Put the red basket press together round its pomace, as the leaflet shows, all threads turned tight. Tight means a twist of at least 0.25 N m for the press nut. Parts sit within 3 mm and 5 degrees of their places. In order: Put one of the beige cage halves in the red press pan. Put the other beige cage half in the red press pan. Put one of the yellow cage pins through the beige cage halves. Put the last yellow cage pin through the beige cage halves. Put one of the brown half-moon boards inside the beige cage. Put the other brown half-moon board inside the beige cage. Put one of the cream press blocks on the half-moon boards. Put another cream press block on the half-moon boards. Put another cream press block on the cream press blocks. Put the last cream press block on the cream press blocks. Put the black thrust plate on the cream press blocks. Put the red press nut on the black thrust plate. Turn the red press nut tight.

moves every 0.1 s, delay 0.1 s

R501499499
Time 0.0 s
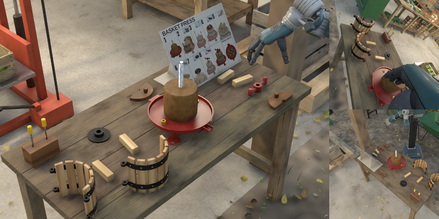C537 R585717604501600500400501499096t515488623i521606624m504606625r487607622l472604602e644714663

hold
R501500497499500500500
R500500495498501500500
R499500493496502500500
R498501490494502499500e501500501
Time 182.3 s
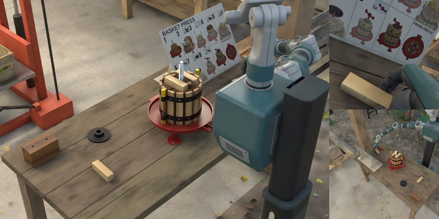C537 R597811726488599493449500586023t515528624i524566625m506566625r490540560l479540554e626727637

R499492498
R498486497
R493480493t501516496r499501499l500501499
R488477488500499500500
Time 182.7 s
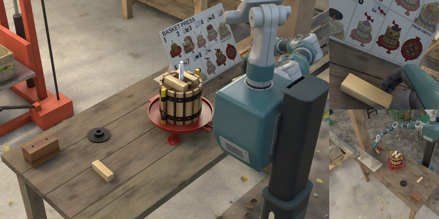C537 R597808726488599493449500586023t515528624i524566625m506566625r490541557l479541552e627725636

R481475483500498500500
R476472480500498500500r500502499l500500499
R473468476500498500500
R472465472500498501500
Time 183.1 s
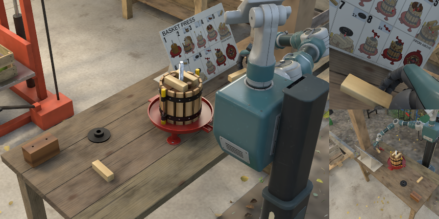C537 R589798720489599492447500585023t515528624i524565625m506566625r490542556l478542551e635717633

R473464468500497501500
R475464466500497500500
R478463464500498500500
R480463462500498500500
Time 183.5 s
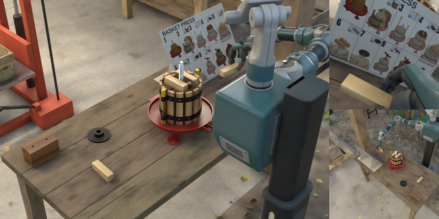C537 R577783707489599493444500583023t515528624i524565625m506566625r490543556l478542551e643712627

R482464461499497500500
R482465461499497500500
R481465462500497501500
R480466461500497501500
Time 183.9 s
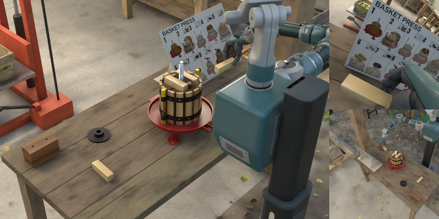C537 R569768691489599492441500581023t515528624i524565625m506566625r490543556l478542551e650710621

R478468460499497500500
R476471460499497500500
R473474460499496500500
R471476459500496500500
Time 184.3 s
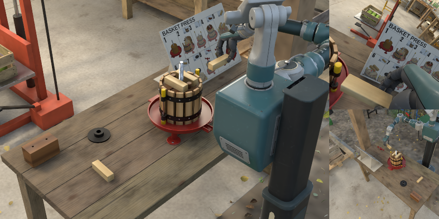C537 R559754674489599492438500578023t514528624i524565625m506566625r490543556l478542551e652709619

R469479459500497500500
R467482459500497500500
R466484459500497501500t503516495m500494498
R466486461500497501500
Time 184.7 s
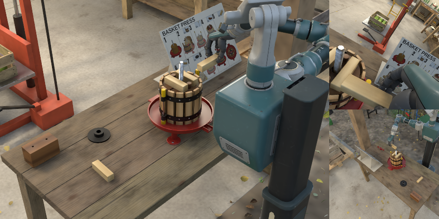C537 R545745657489599491434500575023t514528624i524565625m506566625r490543556l478542551e647709624

R467494470499497500500
R470502482499497500500
R478508494
R487510502
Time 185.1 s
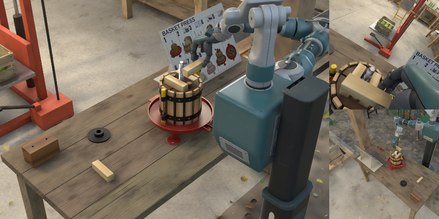C537 R531742645489599490431500572023t515528624i524566626m506566625r490543556l478542551e635709633

R494506503
R498502500
hold
hold
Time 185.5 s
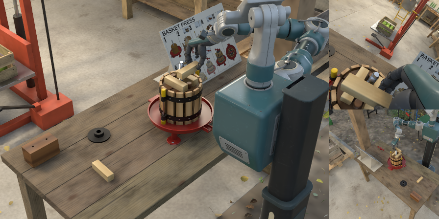C537 R527745646489599490431500572023t515528624i524566626m506566625r490543556l478542551e632710635

hold
R500499499
hold
R500500500
hold
Rt501516496
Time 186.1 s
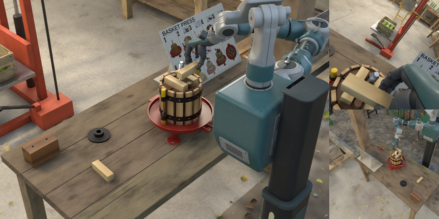C537 R527745646489599490430500572023t515528624i524566626m506566625r490543556l478542551e632710635

R500499498
hold
R499501499500500501500
R498506502499499503500
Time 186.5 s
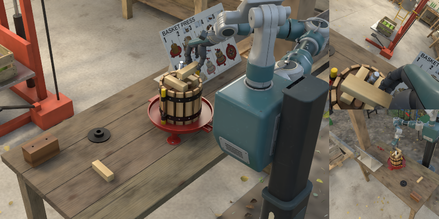C537 R527746646489599490430500572023t515528624i524566626m506566625r490543556l478542551e632710635

R497512502499499504500
R498516501
R499516499500500501500
R499513499
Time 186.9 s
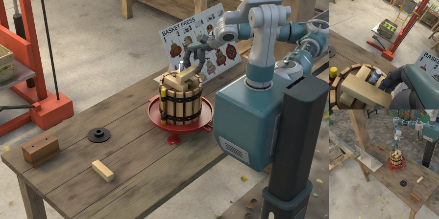C537 R526750648486598489430498571023t515528624i524566626m506566625r490543556l478542551e633711634

R500508499
hold
hold
Rt501512497i499493498m500495499
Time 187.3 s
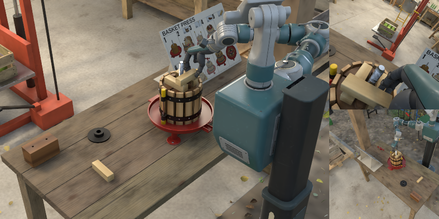C537 R526754648485598489430497571023t515528624i524566626m506566625r490543556l478542551e634712634

Rt500504499i500498499m500498499
Rt500499500i500501500m500501500
Rt500499500i500501500m500501500
Rt500498500i500502500m500502500
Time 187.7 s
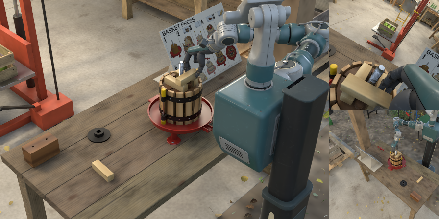C537 R526754648485598489430498571025t515527624i524567625m506567625r490543556l478542551e634712634

Rt500498500i500502500m500502500
Rt500497500i500503500m500503500
Rm500502500r500498502l500499502
Rr500499504l500499503
Rr500498507l501497504
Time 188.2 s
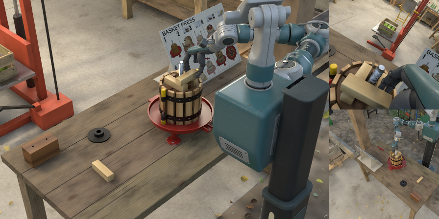C537 R526754648485598489430498571032t515523624i524570626m506570625r490543556l478541551e634712634

R500499498l501499505
R500495498r500500504
R500490498r500500502l501500503
R500485499r500500502l500500502
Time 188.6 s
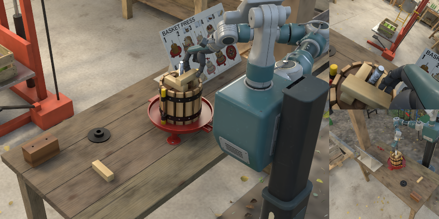C537 R526753648485598489430497571033t515523624i524571626m506571625r490541563l478539557e634712634

R502483499l500500502
R504480499r500499501
R506479499r500499501
R506482499
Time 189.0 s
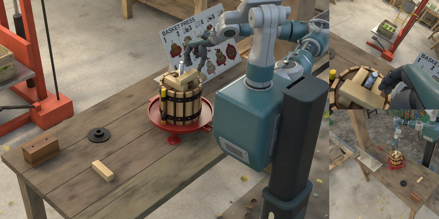C537 R527745648485598489430497571033t515523624i524571626m506571625r490541565l478539559e634711634

R504486499
R502493499
hold
hold
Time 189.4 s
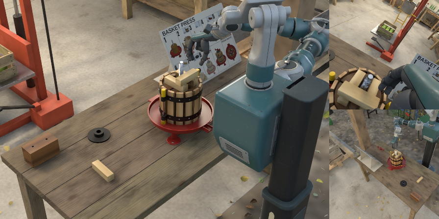C537 R529741648485598489430497571033t515523624i524571626m506571625r490540566l478539559e635709633

R500499498
hold
Rt500493501i500510500m500504500r500500501
Rt499474501i500529497m500520500r500500512l501499506
Rt499457493i498547488m499540494r497523541l499506528
Rt500455486i497543485m498546488r496565545l495539544
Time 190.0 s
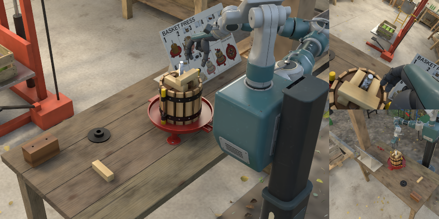C537 R529741648485598489430497571052t514513626i524583626m507577625r490539569l479539561e635709633

Rt499467483m498537485r495582525l488576524
Rt498482488i499514491m498519490r500561500l492574497
Rt501493493m499510493r502526493l495544482
Rt502497496r502513493l501517486
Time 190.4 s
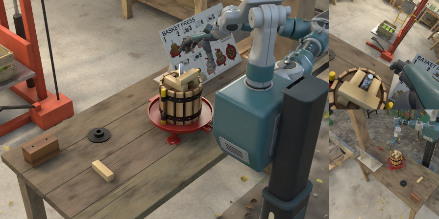C537 R529741648485598489430497571096t513465609i521628609m504627611r486621610l469614594e635709633

R499500498t501502501i500498502m500499501r501505498l502504496
R491500493t501503502i500497502r500503499l502501499
R481501487t500502501i500496502r500498502l501498502
R470501480t500505505i500494505m500495505r500495504l501497504
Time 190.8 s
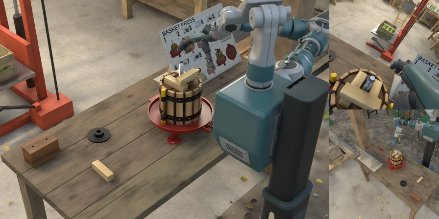C537 R528741647485598489430497571096t515466608i521628609m504628610r488628607l470623586e634710634

R461502475t500508506i500493506m500493506r500493506l502494506e459500519
R457504471501501499500t500511508i500490508m500489508r500490508l502492508e451498520
R457507469t500509506i500494504m500494504r500494505l501495504
R459511468i500494504m500494504r500494504l500496504
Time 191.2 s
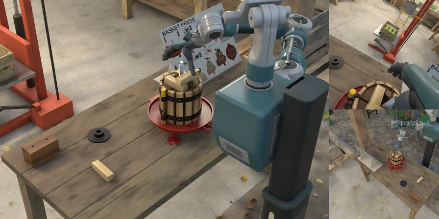C537 R509743636486598489430498572096t515475616i521618617m504618618r488619615l472615594e616710642

R461516467500501499500t500504502i500496503m500496503r500496502l500496503
R464521466501501499500t500499500i500497502m500498501
R465523466501501499500t501509502i500490504m500493502r500498501e449510500
R466525466501502499500t500498498i500499500m500499500e450511497
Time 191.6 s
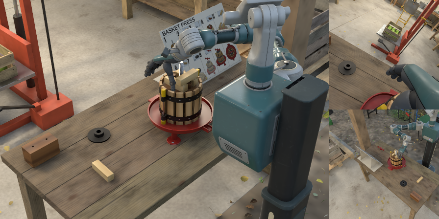C537 R492751622488599490431499573096t515480619i521613620m504614621r488614617l472611598e592713647

R467525466t500503501i500498501m500499501e451512493
R467525466501501499500t500512504i500495502m500497501e452513490
R467525466t500499500i500501499m500501500e451514485
R467526466t500505501i500499500m500499500e454515482
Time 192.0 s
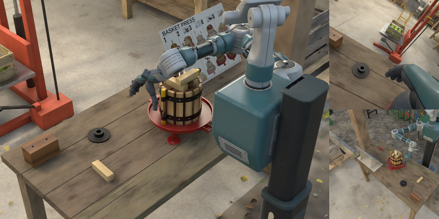C537 R477762608489599491433499574096t515489622i521607623m504610622r488613618l472611598e569718644

R467526466500501499500t500492497i500506497m500503499
R467525467i500504499
R467525466501501500500
R467525466501501500500e461513471
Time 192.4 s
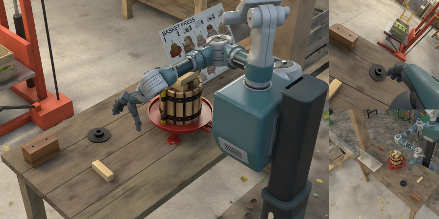C537 R464772596491599491434500575096t515483620i521611621m504612622r488613618l472611598e549725635

R467526466501501499500e463512468
R467526467e466513466
R469528469
R477532476e481525469
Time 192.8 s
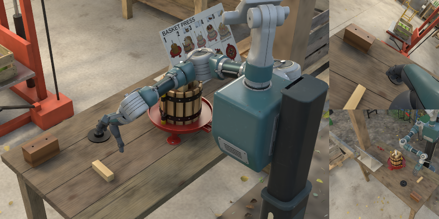C537 R447785580492599493435500576096t515481619i521613621m504613621r488613618l472611598e532730621

R486535485500501500500e493532475
R494531493e501531483
R499524498e506526490
R501513500e505516495
